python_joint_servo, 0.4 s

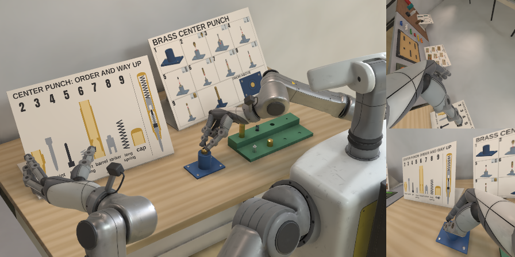R joints 46 47 -36 111 -123 56 -106, 593 -16 83, -3 72 -70, 100 4 0, 2, tips 16 33 135, 18 54 135, 7 47 78, -11 43 69. L joints -16 54 73 137 -115 66 -64, 398 493 362, 91 -40 7, -41 -90 13, 104, tips 9 10 133, 25 -112 135, 6 -113 135, -11 -113 131. Torso joints 641. Base. Camera -581 886 1072, 68 -50 -54, -60 -80 -1
right.servo_j([0.809, 0.814, -0.622, 1.942, -2.143, 0.984, -1.851])
right.gripper.move(0.002)
right.move_thumb(0.016, 0.033, 0.135)
right.move_index(0.018, 0.054, 0.135)
right.move_middle(0.007, 0.047, 0.078)
right.move_ring(-0.011, 0.043, 0.069)
left.servo_j([-0.281, 0.937, 1.268, 2.397, -2.009, 1.159, -1.113])
left.gripper.move(0.104)
left.move_thumb(0.009, 0.010, 0.133)
left.move_index(0.025, -0.112, 0.135)
left.move_middle(0.006, -0.113, 0.135)
left.move_ring(-0.011, -0.113, 0.131)
torso.move(0.641)
base.move(0.000, 0.000, 0.000)

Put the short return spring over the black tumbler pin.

right.servo_j([0.814, 0.820, -0.618, 1.941, -2.133, 0.987, -1.853])
right.gripper.move(0.015)
right.move_thumb(0.015, 0.025, 0.134)
right.move_index(0.016, 0.071, 0.137)
right.move_middle(0.007, 0.047, 0.079)
right.move_ring(-0.011, 0.043, 0.070)
